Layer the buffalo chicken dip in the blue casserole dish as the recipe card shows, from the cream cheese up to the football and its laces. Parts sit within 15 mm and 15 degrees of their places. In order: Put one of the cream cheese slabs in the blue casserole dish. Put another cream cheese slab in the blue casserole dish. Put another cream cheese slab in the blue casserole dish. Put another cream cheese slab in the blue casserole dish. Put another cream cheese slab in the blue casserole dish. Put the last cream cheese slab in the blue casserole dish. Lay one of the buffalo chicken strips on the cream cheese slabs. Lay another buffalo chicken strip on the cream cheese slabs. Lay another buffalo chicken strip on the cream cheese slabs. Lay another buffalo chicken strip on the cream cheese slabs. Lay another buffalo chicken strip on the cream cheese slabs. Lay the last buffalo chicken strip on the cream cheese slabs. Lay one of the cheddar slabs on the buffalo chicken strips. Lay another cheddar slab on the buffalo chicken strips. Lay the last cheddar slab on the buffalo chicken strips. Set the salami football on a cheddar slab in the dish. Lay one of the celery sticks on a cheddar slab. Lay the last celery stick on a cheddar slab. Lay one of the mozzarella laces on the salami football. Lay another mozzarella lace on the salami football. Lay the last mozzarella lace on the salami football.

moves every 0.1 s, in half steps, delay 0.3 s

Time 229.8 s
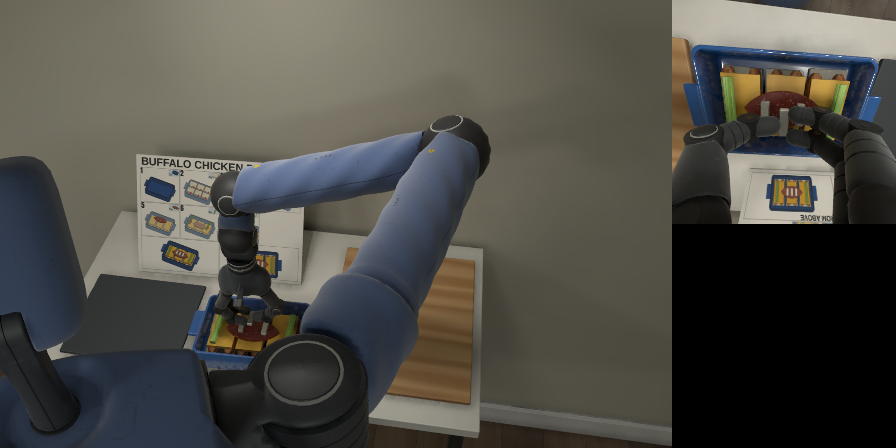C544 R449807496500600500401500515007t500484658i515514660m485514660e546681481

R499510496t500501499i500499500m500499500
R499498498t500499499i500501500m500501500
Rt500498499i500503500m500503500
Rt500498499i500503500m500503500
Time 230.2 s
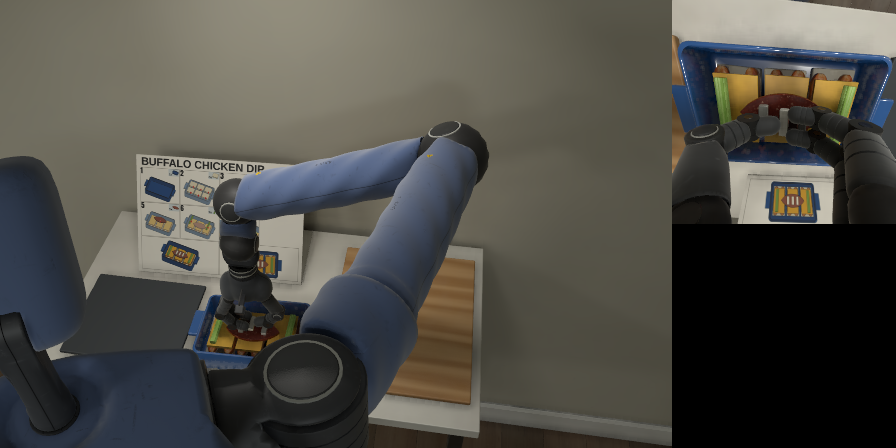C544 R450813496500600500401500515007t500484659i515513659m485513659e546684481

Rt500498500
Ri500502500m500502500
R499494498t500496500i500504500m500504500
R499480498t500489500i500512500m500512500
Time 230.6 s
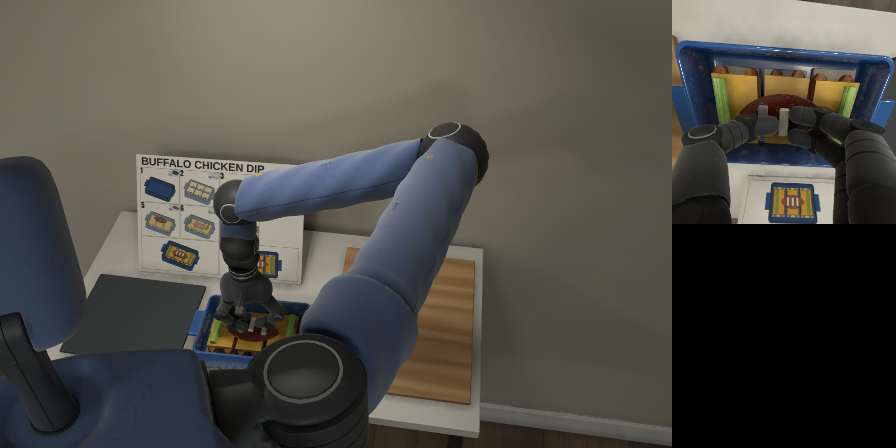C544 R450813496500600500401500515011t500482658i515516660m485516660e546684481

R499460496t500482503i500520505m500520505
R498430489t500481510i500525517m500525517e511460498
R496404481t500481516e511446498
R494394472
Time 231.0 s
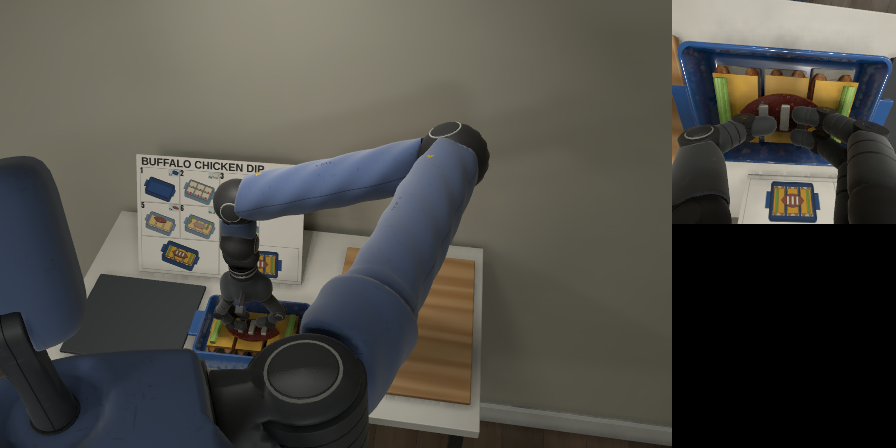C544 R450811496500600500401500515020t500478658i515520660m485520660e546683481

R493398468
R496424472t500497503
R496452481e496440501
R496478491t500500499e489448504
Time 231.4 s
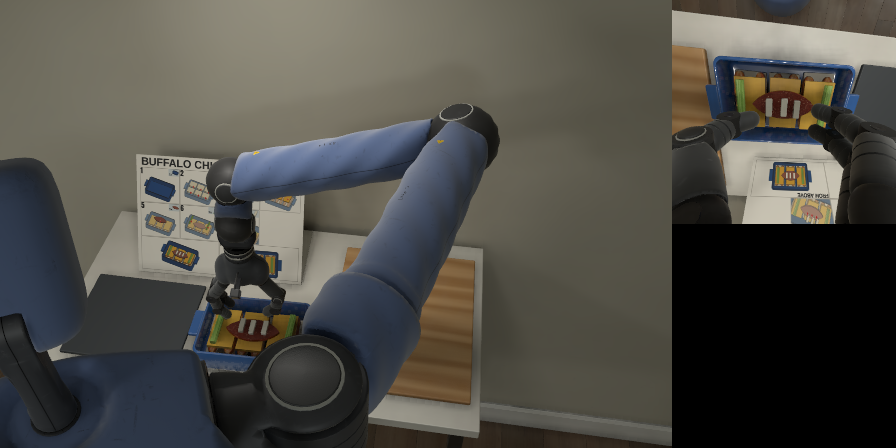C544 R449796494499600501401499515065t500457671i515545675m485544675e549673480

R497490497t500501499
hold
hold
hold
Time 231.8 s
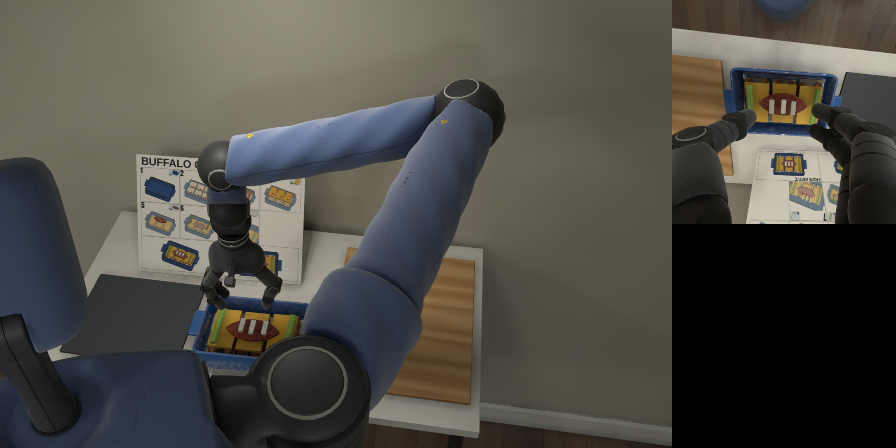C544 R448781489499600501401499515071t500452676i515545677m485545677e549662480

hold
hold
hold
hold
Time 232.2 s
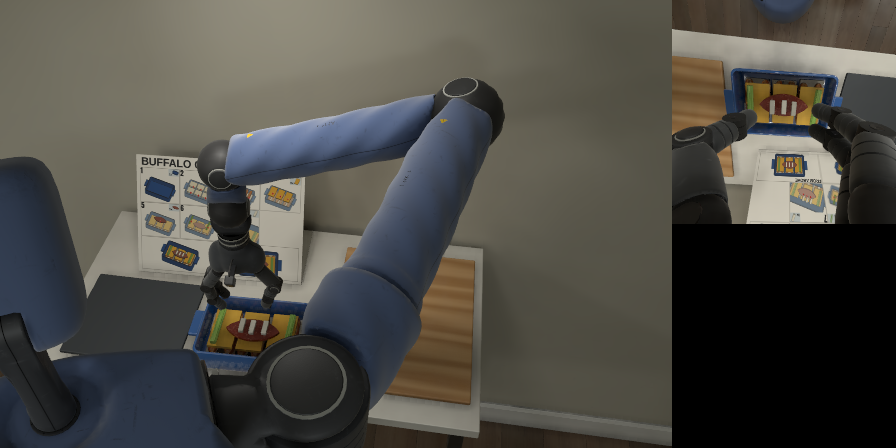C544 R449781489500600500401500515070t500453675i515545677m485545677e549662480

hold
hold
hold
hold
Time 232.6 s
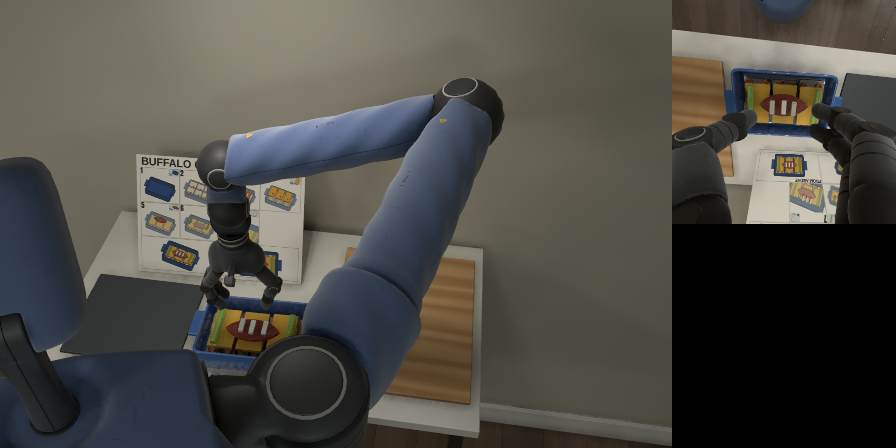C544 R448781489500600500401500515070t500453675i515545677m485545677e549662480

hold
hold
hold
hold
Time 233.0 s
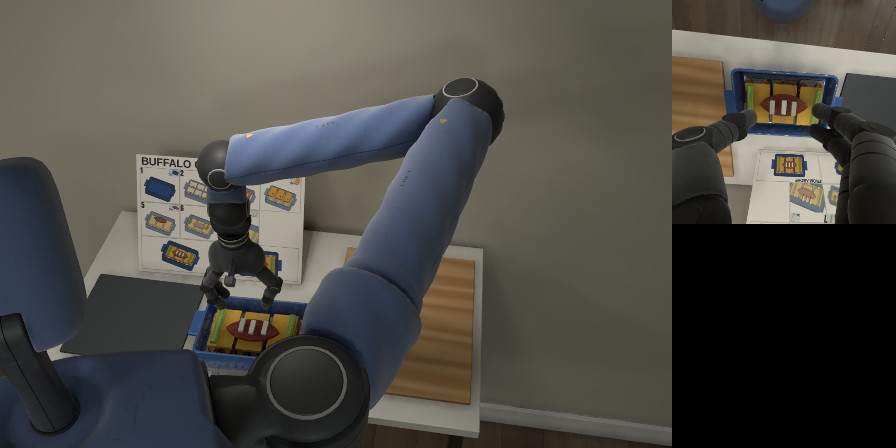C544 R449781489500600500401500515070t500453675i515545677m485545677e549662480

done
